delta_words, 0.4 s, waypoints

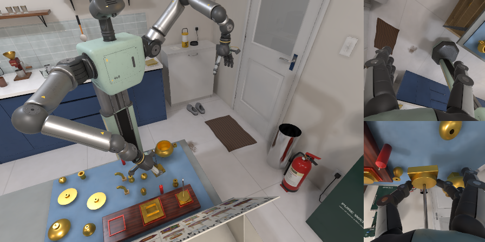R -154 799 608, 40 87 30, -59 0 81, 46, tips 0 -33 145, 23 81 144, 0 31 146, -23 81 144. L 230 479 1099, 0 100 0, -68 0 -73, 126, tips 0 76 145, 23 -74 147, 0 -74 147, -23 -74 147. Base. Camera 906, -2 63 78, 100 3 0

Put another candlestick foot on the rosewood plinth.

R left 46 up 24 near 72 cw 4 close 15t500522493i500498502m500467488r500498502 L left 1 up 1 tipaway 0 B500500500
